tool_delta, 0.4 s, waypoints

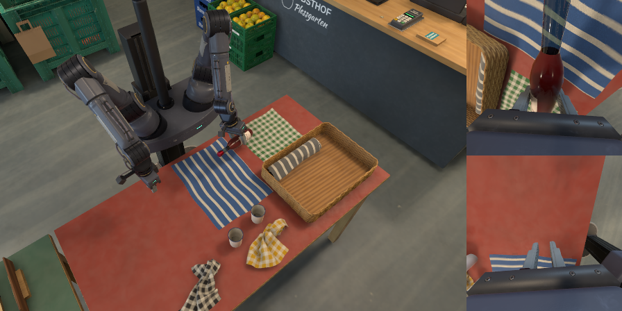R -331 1043 618, 0 100 0, -71 0 71, 22. L 16 1113 907, 28 96 -5, -83 27 49, 49. Base. Camera 1216, -1 80 59, 100 1 0

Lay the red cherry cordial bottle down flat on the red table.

R517537501500500505500 L601551490483472546490 B500500500
